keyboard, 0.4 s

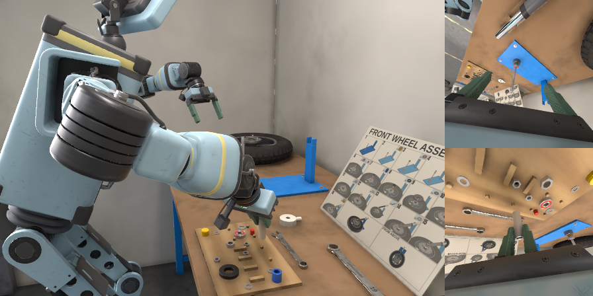R 91 368 720, 35 79 51, -83 0 56, 17. L -56 192 1245, 36 86 -37, 72 0 70, 110. Base. Camera 449, 0 25 97, 100 2 0

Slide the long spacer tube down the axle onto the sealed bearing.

R> d12 r43 w71 x4
